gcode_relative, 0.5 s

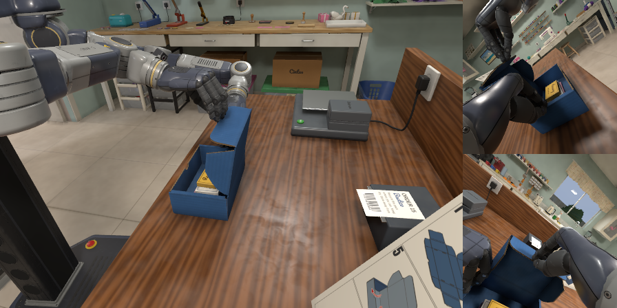R 572 -7 207, 51 -7 -86, 85 -12 51, 0, tips 14 42 124, 22 50 125, 4 51 125, -13 47 122, -28 49 110. L 566 83 77, -6 -48 -87, 13 86 -49, 0, tips 14 -40 124, 21 -49 125, 4 -51 124, -13 -51 122, -26 -52 107. Base. Camera 649 -550 448, -9 84 -54, 100 7 -4

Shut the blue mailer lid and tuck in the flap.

T1 G91 G1 X1.9 Y0.4 Z-29.2 A-1.1 B-9.3 C0.1 S0.0
T1 M100 (thumb) -0.4 -1.9 1.4
T1 M100 (index) -1.5 1.9 0.3
T1 M100 (middle) -0.3 1.4 0.3
T1 M100 (ring) 0.0 4.1 0.0
T1 M100 (little) -0.1 4.0 0.0
T2 G91 G1 X-0.3 Y0.0 Z0.2 A0.0 B0.0 C0.0 S0.3
